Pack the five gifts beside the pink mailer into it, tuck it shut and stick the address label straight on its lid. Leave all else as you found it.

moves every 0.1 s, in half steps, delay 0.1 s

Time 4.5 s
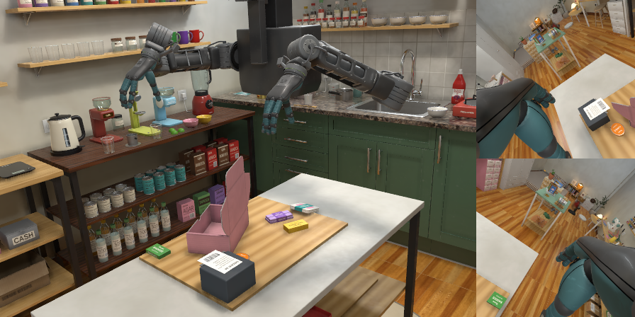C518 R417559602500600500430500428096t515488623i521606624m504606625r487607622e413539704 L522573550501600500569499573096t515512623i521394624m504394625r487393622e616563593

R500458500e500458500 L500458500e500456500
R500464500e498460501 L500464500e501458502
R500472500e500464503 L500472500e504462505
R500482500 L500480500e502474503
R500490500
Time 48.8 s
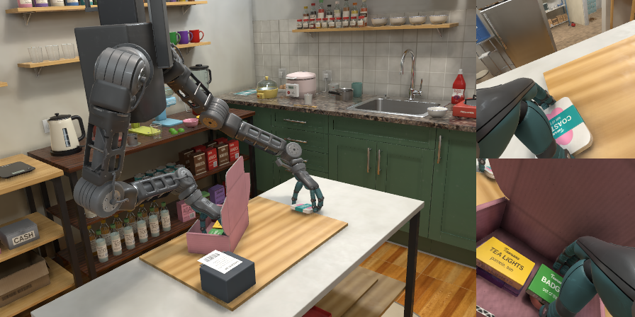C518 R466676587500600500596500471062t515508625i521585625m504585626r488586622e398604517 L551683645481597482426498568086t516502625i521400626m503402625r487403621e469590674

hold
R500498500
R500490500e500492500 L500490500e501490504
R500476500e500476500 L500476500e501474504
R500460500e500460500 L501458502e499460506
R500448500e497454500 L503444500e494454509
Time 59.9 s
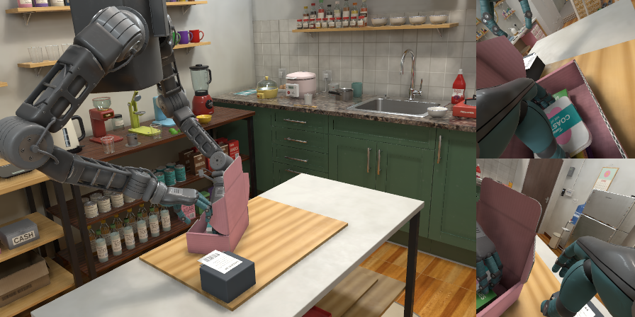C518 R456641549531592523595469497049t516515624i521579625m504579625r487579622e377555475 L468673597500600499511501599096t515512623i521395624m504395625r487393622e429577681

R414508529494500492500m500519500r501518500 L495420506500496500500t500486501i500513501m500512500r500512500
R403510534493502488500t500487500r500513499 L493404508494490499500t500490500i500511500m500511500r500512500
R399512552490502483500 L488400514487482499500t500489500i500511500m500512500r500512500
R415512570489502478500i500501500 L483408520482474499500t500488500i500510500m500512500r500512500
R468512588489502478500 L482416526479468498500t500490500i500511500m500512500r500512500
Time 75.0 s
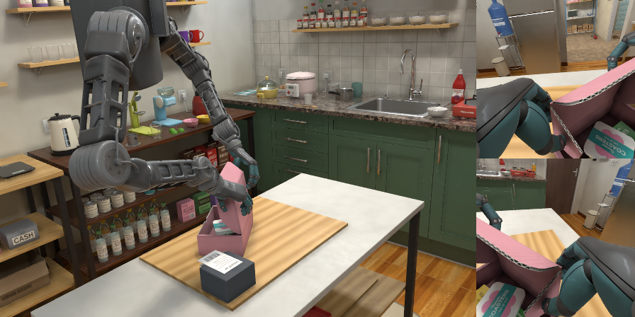C518 R483645568496590543599499510041t516518624i521575625m504575626r488575622e418570472 L491646619482590461410500543030t513474624i521429626m504429625r487434622e450544711

R480508500505500476500 L477510502486502481500
R477510499506500478500t502501501 L475512503486502481500
R477514502507500475500t501501501 L472516506485502479500
R480514503508498474500t500500501e384504588 L473518507485502479500
R477518502508496474500e367500633 L471520511485504479500
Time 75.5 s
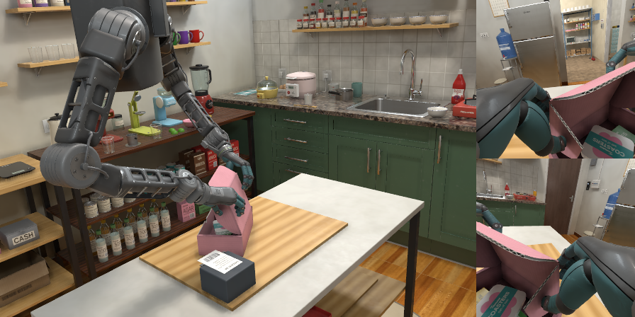C518 R479647568514586548597478511039t517520625i521575625m504575626r488575622e399570479 L487648619496586450413521544032t513476624i520428625m504430625r487435622e425555708

R477522499507496475500e373492671 L474522512485504479500
R473524497507496475500t500501500e403488676 L474524512483506480500
R474524499508494474500t500500499e449492647 L474526509482506479500
R478526501512490469500e490504594 L477528509479510475500
R480526503513488468500t500499499e518514544 L476530508477512475500
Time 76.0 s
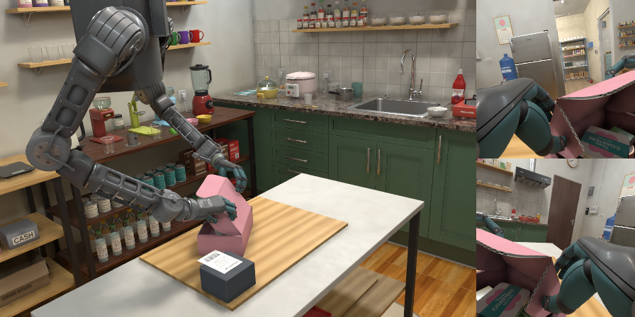C518 R473652568529578556589457514039t516520625i521575625m504575626r488575622e374569514 L482652621508578437421543543032t513476624i521427625m504429625r487435622e405564695

R484520502511490472500t500499500e528518507 L480528507479510478500
R490514500507492480500t500499500e526516491 L484520505485508486500
Rt501499500e514510489 L490512503492504493500
hold
hold
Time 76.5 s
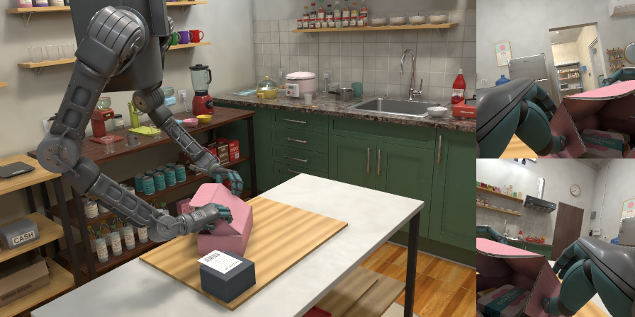C518 R470656569538568563579441516041t514518624i521575625m504575626r488575622e378572518 L479656622514567427431559541033t513476624i521427625m504429625r487435622e404571685

hold
R501494504494496505500e497498475 L485486513508500497500
R502488509484492509500t502501501e495494446 L475466526513498491500
R501484512475486513500e499490421 L456442525521494485500
R503484510470484517500e516492404 L445426513526490478500t501506500i500498500m500496500r500491500
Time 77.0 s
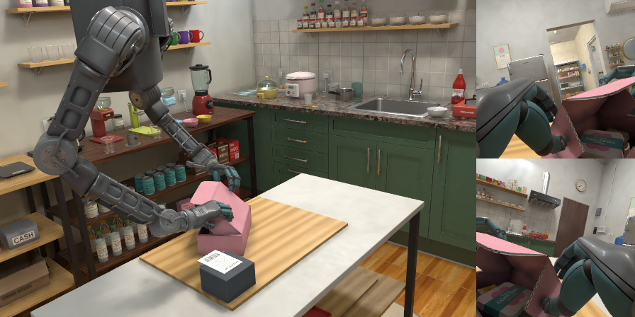C518 R471654570533573559581446523041t514518624i521575625m504575626r488575622e378572513 L476652625517571431433560544032t515475624i521428625m504430625r487435622e401568687

R507482510469482518500e545496380 L436418505529490476500i501497500
R506486508475486513500e563498384 L447434502523492478500i501497500r500491500
R502492503488492507500e545498430 L472466503513496488500
Rt502502500e516500478 L494490502
Rt501501499
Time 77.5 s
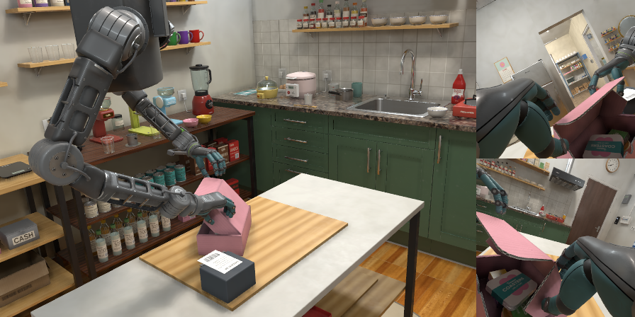C518 R471652570518587547582461541042t516518625i520576625m504575626r488575622e387571489 L465638626532578447439560551041t515481624i522425625m504426625r487425622e379552690

R500500503500500500500t500501499 Li499501500
Ri501498500
Ri501497501
Rt500501500 L498498501
R498500501497498502500 L493494500503500498500
R501498504494496505500 L481490501506498491500
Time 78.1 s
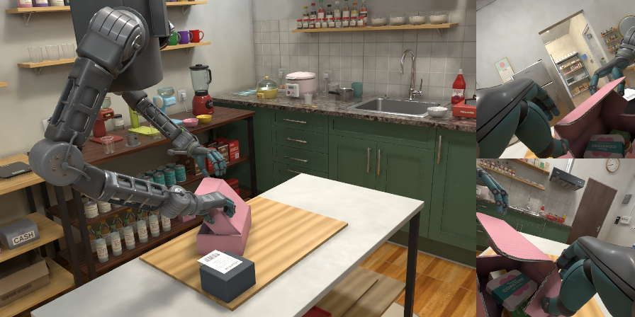C518 R471652571518587546582461541041t515518624i521575626m504575626r488575622e387571489 L465637626532578447439560551041t515481624i521426625m504426625r487425622e380552690

R504492509484490509500 L462490503510496480500
R504490509475486513500i501498499e647490399 L446498500511494474500
R506490501469484518500 L443522483502494476500
R503494500467484519500t501502500 L451540457494496482500
R503494500467482519500 L465532422493500490500
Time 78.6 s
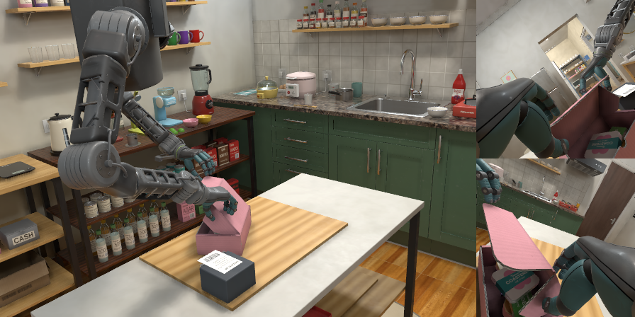C518 R472650571505595531581478554040t515519624i522574625m504575626r488575622e413569471 L455638625547574452448567552041t515481624i521426625m504425625r487425622e369550679

R504492505467482519500t500499500 L474512397
R506492508469482518500t500499500i499499500 L477502388i501500500
R504492509470482517500 L479502391500500500500
R503494508476486515500 L484512415
R500496507484490512500 L487524442e512522476
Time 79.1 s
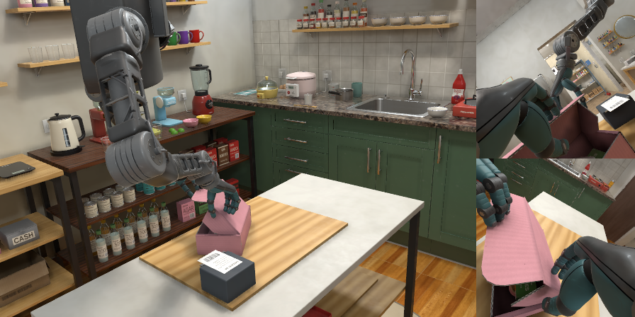C518 R473648571489599503573506568041t515519624i521574625m504575626r488575622e438567470 L449641600550571451450570551041t515481624i521425625m504425625r487425622e366555664

R501498504492494506500 L493540473498500501500e526530498
L498550491497500500500e535534504
Ri500501500 L509552498e537538500
L518548497e540536500
R500500500 L526542495e540534503
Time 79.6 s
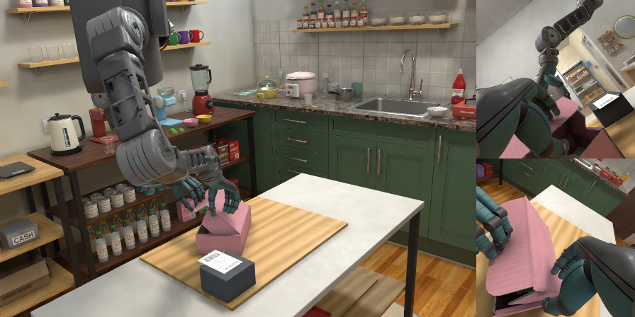C518 R473648571485599497570513570040t515519624i521574625m504575626r488575622e443567472 L448651594550570450451571550041t515481624i521425625m504425625r487425621e372562661

L529534496e536528501
L520522497
L509510498501500502500
L504502499
hold
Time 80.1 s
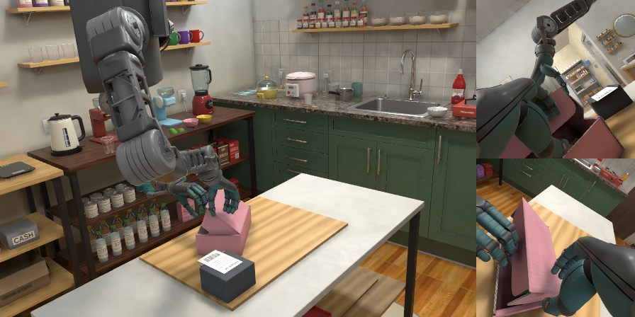C518 R473648572485599498570512570041t515519624i521575625m504575626r488575622e443567472 L452657594550570450451571550041t515481624i521425625m504425625r488426621e378568661

Lr500498501
R497502502
R490506507500498500500 Lr499497501
R486510508500496500500 L500508500
R486514505 L496520501501498502500
R487514502 L494530502500496500500e516514498
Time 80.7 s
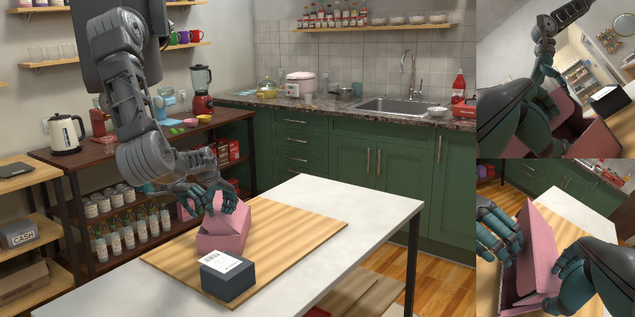C518 R471649573485599497569512571041t515519624i521574625m504575626r488575622e443568473 L451658594550571450451571550041t515481624i521425625m504425625r488425622e378568661

R484516502 L494532502e523518501
R484518502 L497532502
R485518503 L497530502r499498500
R487518502498500501500e500504507 L494528502500500503500
R488518504 L492522503
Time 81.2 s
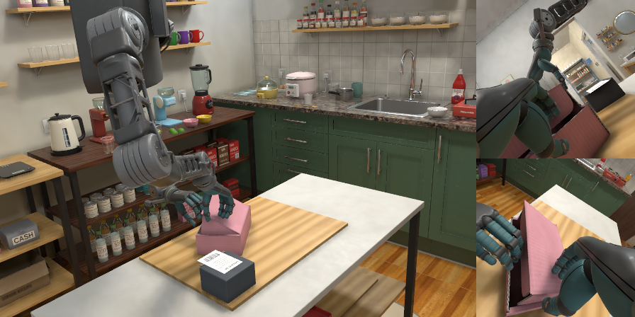C518 R468653573485599497569512571041t515519624i520576625m504575626r488575622e440569474 L449666594551570451450571549041t515481624i521425625m504425625r488425622e383571659

R490518503 L492514503
R488518501i501499500 L488506504
R491514502 L479496505
R493510500i502498500 L470488507
L465480506
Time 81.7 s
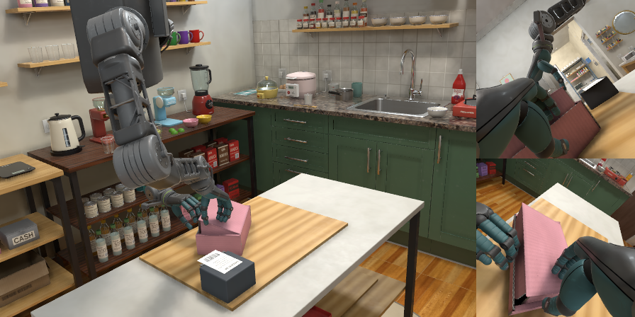C518 R466656573485599497570512571041t515519624i521576625m504575626r488575622e440570475 L445668595551571451449571549041t515481624i521425625m504425625r487424622e384572658

L460474507r501501500
L468476507
L484486505
Lr500501500
hold
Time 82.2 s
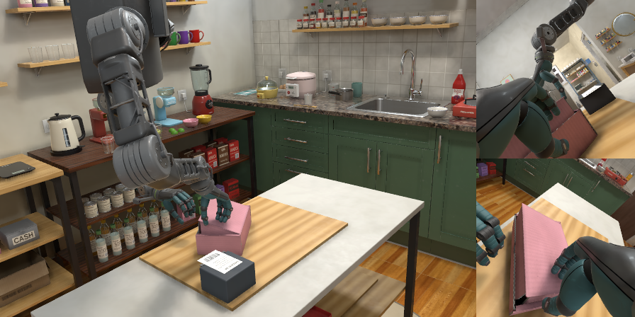C518 R466656573485599497570512571041t515519624i522575625m504575626r488575622e440570475 L438663596551571451449571549041t515481624i521425625m504425625r488424622e377567660

Ri500498500
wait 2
R496506501
R493512500
R488518501498502501500i500498500
R488522501
R491522502
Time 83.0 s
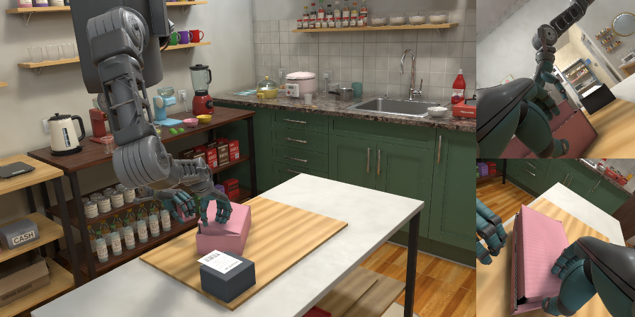C518 R465658574485599497570512571041t515519624i521575625m504575626r488575622e439571476 L439663596551571451449571549041t515481624i521425625m504425625r487424622e377567660

R496520501
R496518501
R496516498
R497514500
R496514498i500501500
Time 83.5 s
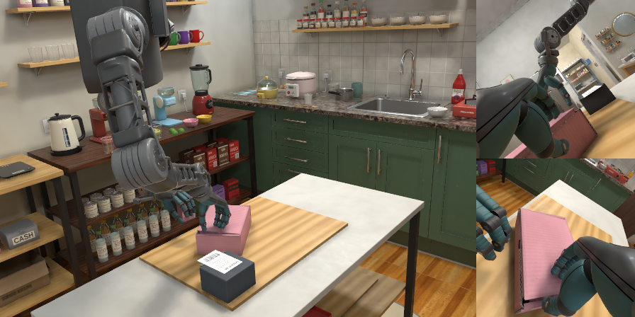C518 R464662574485599497570513570040t515519624i521573625m504574625r488575622e438572478 L439663596551571451449571549041t515481624i521425625m504425625r487424622e377567660

R497512500
hold
R499488498i500501500
R499462498501498502500m500501500
R515436504499490498500 L504498485499500498500
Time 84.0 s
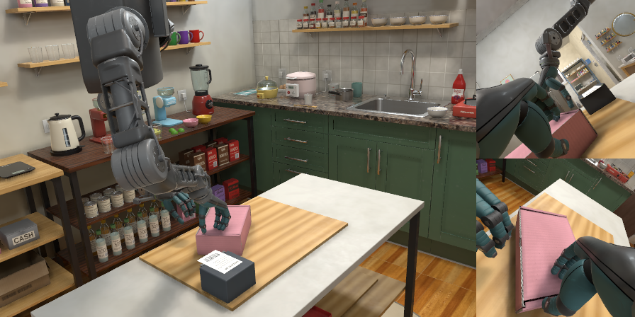C518 R463663574485599497570513570041t515519624i521574625m504575626r488575622e437573478 L438663596551571451449571549041t515481624i521425625m504425625r487424622e377567660

R536424508498480497500e551474482 L511494464498500497500e508508494
R553426515497470492500e573472491 L520488436496500495500e513514481
R560440518497462492500 L528482413494500495500e514518465
R561450519496460491500m500499500 L530480396492500493500
R565454517494460492500 L534480391492498493500
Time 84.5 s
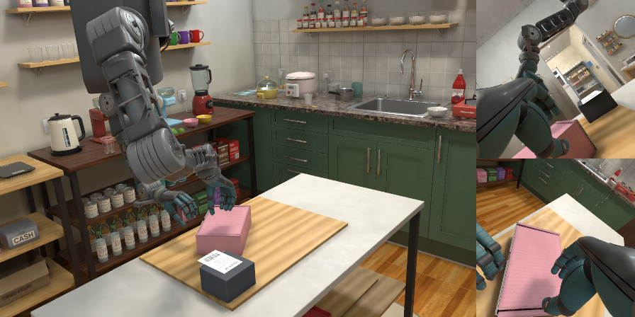C518 R472647576490599493556512582041t515519624i521575625m504575625r488575622e450567475 L442661585553568449451573547041t515481624i521425625m504425625r487424622e379569656

R563456518495460494500 L532480392492498493500
R563456518495460494500 L532478392492500493500
R555462517497464492500 L532478395494500492500e536520441
R542470514498472494500 L531480400494500492500e546522454
R526484508498482497500 L524484418494500495500e546522468
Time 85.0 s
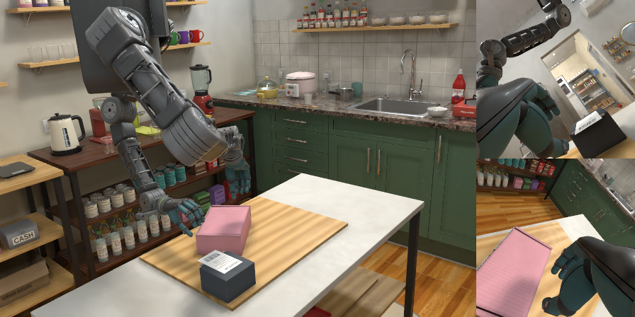C518 R488636581500599487526512596041t515519624i521575625m504574625r488575622e469558479 L451655558558561445456579542041t515481624i521425625m504425625r487424622e386575640

R512492503 L518490440e539518482
L508494467499500498500e524510489
L502498486
hold
hold
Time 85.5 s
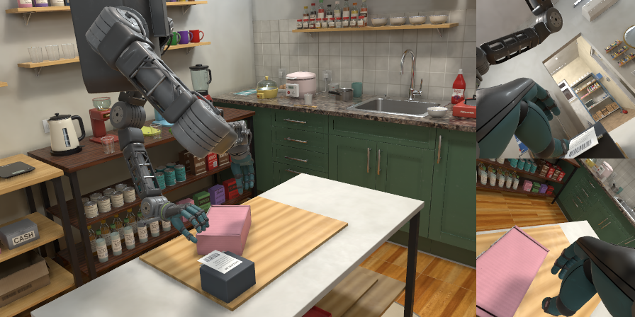C518 R492634582503599486518513597041t515519624i521575625m504574625r488575622e473555480 L455653544560557444459582540041t515481624i521425625m504425625r487424622e394578635

hold
R500502500 L500502500
R500512500e500512500 L500512500e498512501
R500530500e502530499 L500528500e498530501
R499546498e499544498 L500544500e500544500
R500550500e500546500 L500550500e503548498
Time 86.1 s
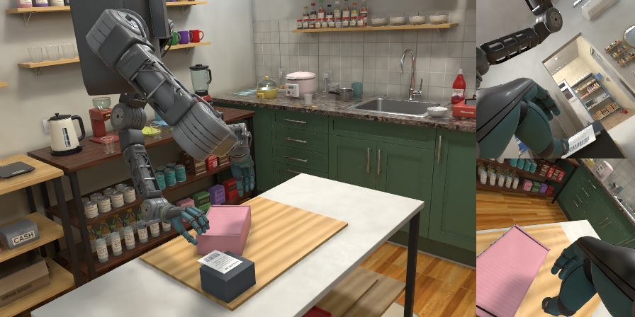C518 R492637582503599486518513597041t515519624i521575625m504574625r488575622e473558480 L455655544560557444459582540041t515481624i521425625m504425625r487424622e394581635

R500546500e500546500 L500548500e502546499
R500534500e500540497 L500536500e495540504
R498516501e500522497
L500504500
hold
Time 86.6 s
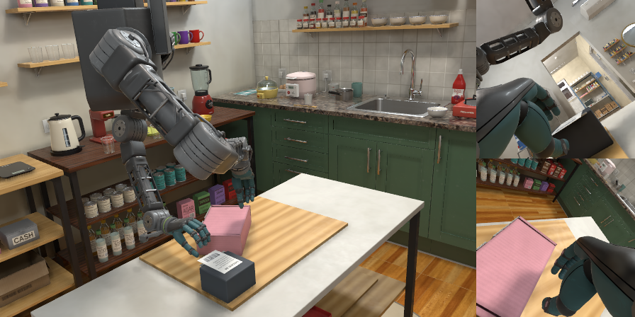C518 R492646582503599486519513597041t515519624i521575625m504574625r488575622e473568480 L455665544560557444458582540041t515481624i521425625m504425625r487424622e394591635

hold
hold
L512506489t500496500i500505500m500505500r500505500
L523512478e537514485
L533514468r500505500e551518482
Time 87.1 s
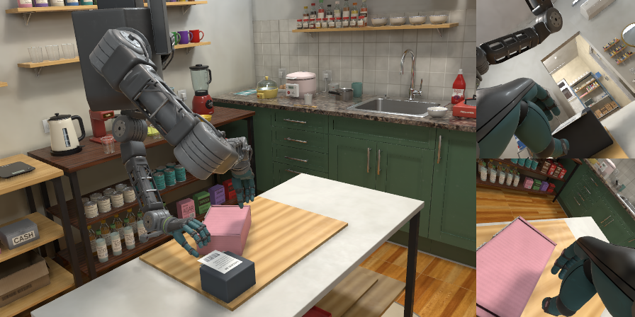C518 R492646582503599486518513597041t515519624i521575625m504574625r488575622e473568480 L455666544559557444458582540040t515481624i521426625m504426625r487425622e395591634

L533512471t500497500e551514482
L527508475t500497500i499502500e539510482
L520502480i500501500e526506488
L510502490t500497500i500503500m500502500
Lt500501500i500499500m499500500
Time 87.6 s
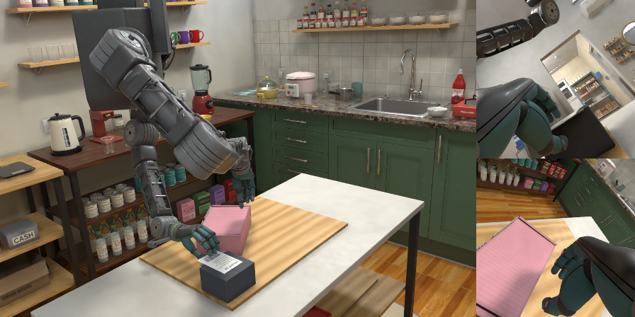C518 R492646582503599486518513597041t515519624i521575625m504574625r488575622e473568480 L462668537560557444459582540030t515476624i521431625m504430625r487430622e405594630

Lt500496500i500503500m500502500
Lt500501500i500499500m500499500
Li500499500
Lt500497500i500504500m500505500r500505500
Lt500497500m500505500
Lr500505500
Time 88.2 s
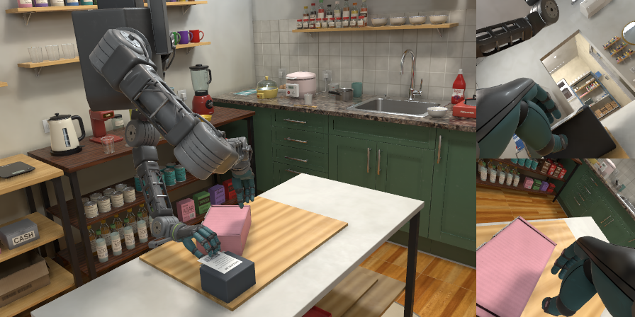C518 R492646582503599486518513597041t515519624i521575625m504574625r488575622e473568480 L463668536560557444459582540025t515474624i521433625m504433625r487432622e406594630

Lt500497500i500505500m500505500r500505500
Li500505500m500505500r500505500
Lt500497500i500505500r500505500
Lt499497500i500505500m500505500r500505500
Lt499497500m500505500r500505500
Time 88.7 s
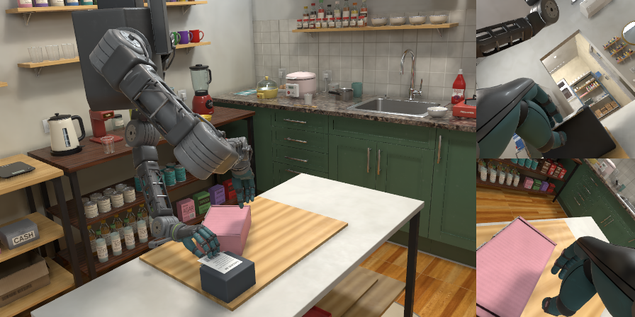C518 R492646582503599486518513597041t515519624i521575625m504574625r488575622e473568480 L463668536560557444459582540014t516469624i521441626m504440625r487440622e406594630

Lt500497501i500500499m500505500r500506500
Lt500496501i500499500m500499500r500506500
Lt500496500m500499499r500505500
L500502500t500494500i500499500r500501499
L500502500t500494500
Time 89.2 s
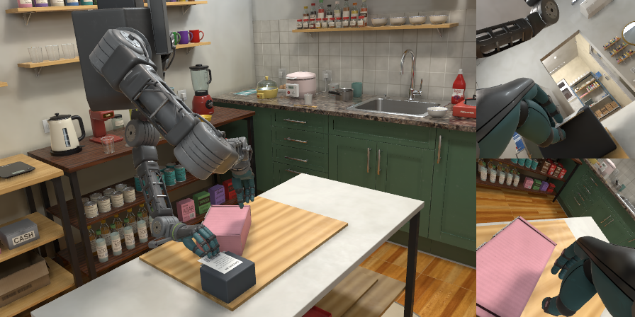C518 R492646582503599486518513597041t515519624i521575625m504574625r488575622e473568480 L463668536560557444459582540008t515464625i521441626m504441625r487446623e406594630

Lt500495500
L502502499498500501500t500498499i500501500
R502500499 L502500499t501492497i500504499m500502499
Lt501489496i499507498m500504499r501503499
Lt501493497i500504499m500502499r501502499
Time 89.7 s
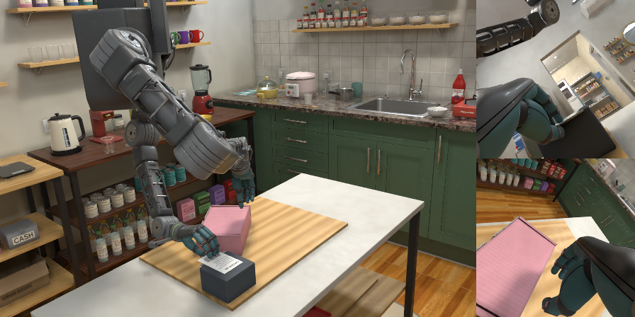C518 R492646582503599486518513597041t515519624i521575625m504574625r488575622e473568480 L463668536560557443459582539003t515460624i521442625m504441625r487445622e406594630

Lm500502499r501503499
Li500504499m500503499
Lt500494498i499505498
Lt500493498
Lt501492497i499505498m500503499
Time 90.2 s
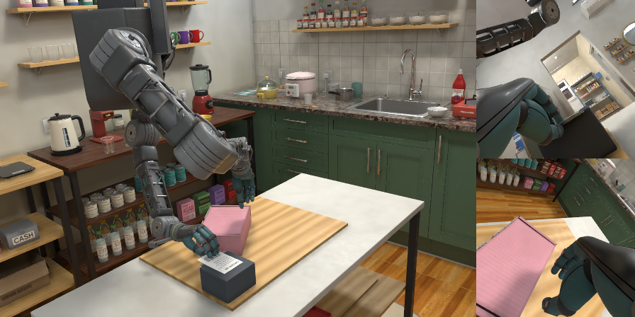C518 R492646582503599486518513597041t515519624i521575625m504574625r488575622e473568480 L463667536560557443459582539001t515458623i521443625m504442625r488445622e406594630

L500500500t501491497i500506498m500504499
R497500500502502499500 L498486501t501490497r500503499e489500518
R497502500 L498466504t501490496i500507497m500504498e478500538
L495444506t501489496i500507497m500504498r500504498e469498555
L492426509i499508497m501504498r500501500e458490558
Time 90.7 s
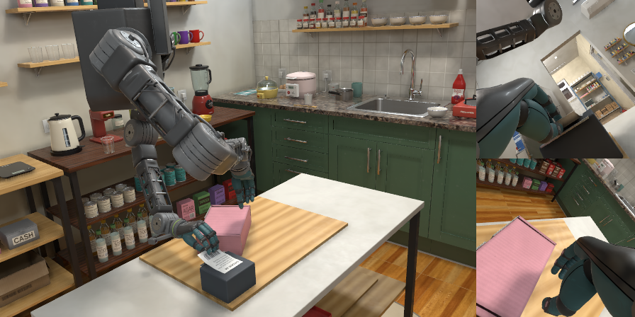C518 R492646581503599487519512597041t515519624i521575625m504574625r488575622e472568480 L463663536559557443458582539000t515455622i521444624m504444624r488447621e404594633

L493406510500498500500e444482556
L496396518500496500500
L501416552500486500500m500504498r500501500
L511448586499476498500
L520478607499468498500
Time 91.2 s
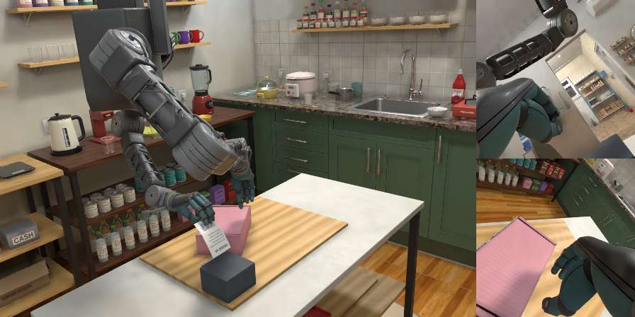C518 R491647582503599487519512597041t515519624i521575625m504574625r488575622e472568480 L462642544562558448455581537000t515455622i520444624m505444624r488448621e390589647

L523492612499466498500
L523496615500466500500
L523498615500466500500
L523498615500466500500e475476523
L523500612499466498500t500492497i500508497e492486536
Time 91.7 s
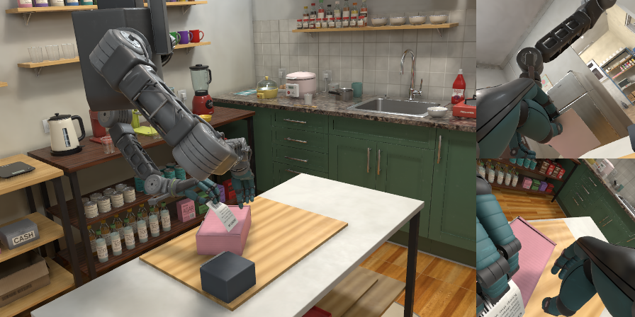C518 R491647582503599487519512597041t515519624i521575625m504574625r488575622e472568480 L468640573574558467447581523000t515455622i520444624m504444624r488449621e377581654

L522504608500466497500e499492536
L521512596502470499500e497494520
L512524561500480500500
L503534528500490500500
L500526507
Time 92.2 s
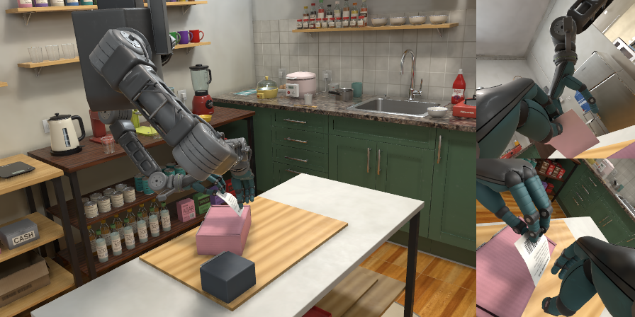C518 R491647582503599487519512597041t515519624i521575625m504574625r488575622e472568480 L473643596580557484444582510000t515455623i521445624m504444624r488449621e376578660

hold
hold
hold
R486510508 L492518499498498501500
R469522518 L482536503498496501500
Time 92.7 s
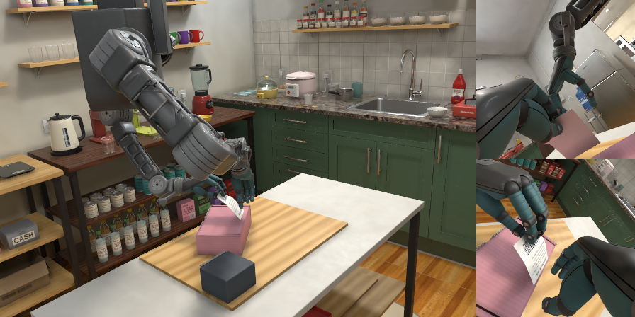C518 R491647582503599487519512597041t515519624i521575625m504574625r488575622e472568480 L472645596581557485444582510000t515455623i521445624m504444624r488449621e377580659

R451534528 L474548505
R449536532500502500500 L469546505
R457532529 L474542505
R470522520 L478536504
R486512508 L487522502
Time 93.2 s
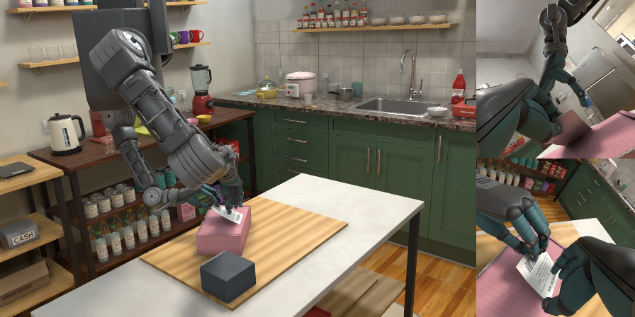C518 R481654588503599487520512597041t515519624i521575625m504574625r488575622e468575485 L466656598581557486443582509000t515455623i521445624m504444624r488449621e380582657

L496508501
hold
Lt500493497m500505497
hold
R501508502 L503500500
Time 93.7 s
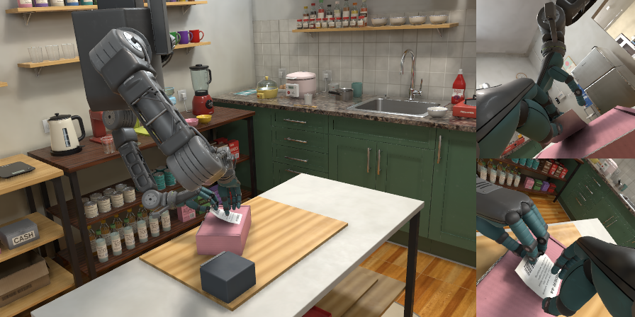C518 R479655589503599487520512597041t515519624i521575625m504574625r488575622e467577486 L465658598581558486443582509000t515456623i521445624m504444624r488449621e381583656

R501520502 L508500501
R501532502 L510500500502498499500
R500536500 L506500501
R500534500
R497526500
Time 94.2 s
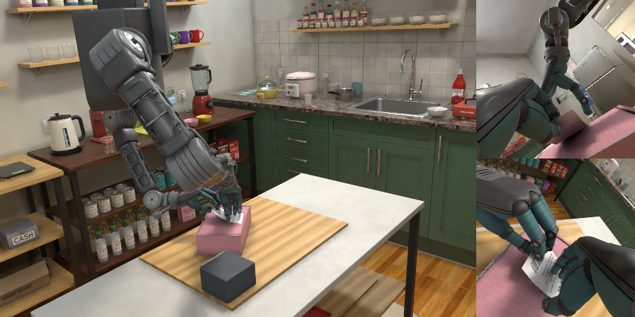C518 R480662589503599487520512597041t515519624i521575625m504574625r488575622e466578488 L466658598581557487443582509000t515456623i521445624m504445623r488449621e381583655

R500516500
hold
R496508498
Ri500503501
Ri501503501
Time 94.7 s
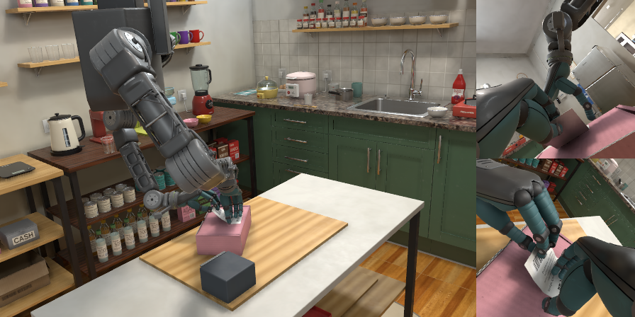C518 R480664589503599488520511597040t515519624i520573625m504574625r488575622e465579489 L467658598581557487443582509000t515456623i521445624m504445623r488449621e381583655

hold
Ri501503501
hold
L496500501
Ri502504500
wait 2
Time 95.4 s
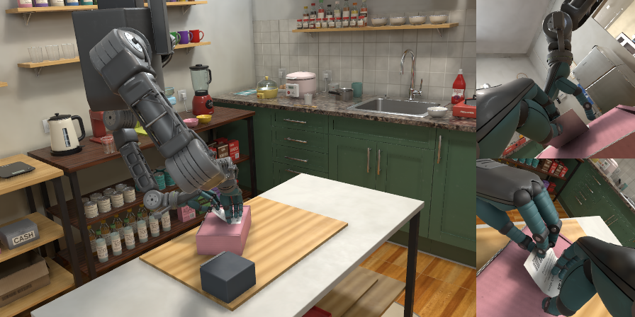C518 R480664589503599488520511597040t515519624i520574625m504574625r488575622e465579489 L466658598581557487443582509000t515456623i521445624m504445623r488449621e381583655

R492510499i502504501 Lt500496499i500504499m500502500
R493514500 Lt501500500i500501500m500501500
Lt500502500i500498500m500498500r500498500
Ri502505501 L496498501t500504500i500495500m500495500r500495500
Ri501505501 L491494502t500514501i500488500m500492500r500489500
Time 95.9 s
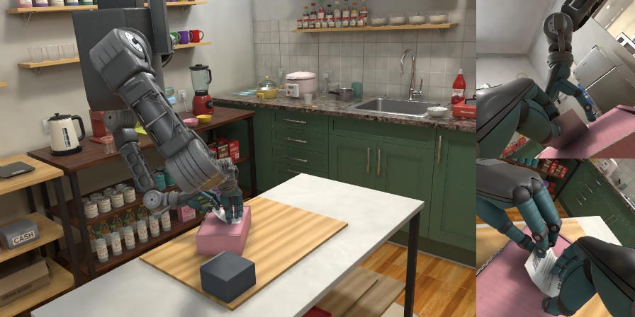C518 R480664590503599488520511597040t515519624i521574625m504574625r488575622e465579489 L466658598581557487443582509000t515457623i521444625m504444624r488448621e381583655

L484488502t500523501i500485501m500486501r500485500
L478484504t500524500i500489501e487488517
Ri500504501 L472482503t501517499i500494501m500492501r500490501e491486524
L466480505t500509498r500494501e490486530
L461478504t500504499e485480526
